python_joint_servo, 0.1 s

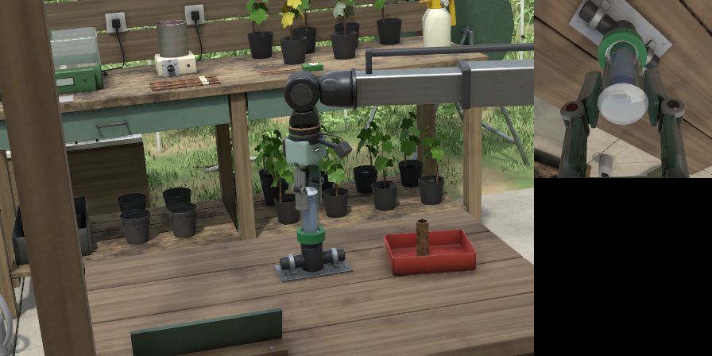R joints 2 91 183 183 0 -91 -148, 875 -27 156, 0 0 -100, 56 83 0, 37. Torso joints 702. Base. Camera 834 1679 770, 7 -95 -31, -100 -5 -7
arm.servo_j([0.032, 1.585, 0.183, 0.183, -0.002, -1.586, -2.576])
arm.gripper.move(0.037)
torso.move(0.702)
base.move(0.000, 0.000, 0.000)

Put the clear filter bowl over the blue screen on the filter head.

arm.servo_j([0.033, 1.581, 0.183, 0.183, -0.002, -1.583, -2.578])
arm.gripper.move(0.033)
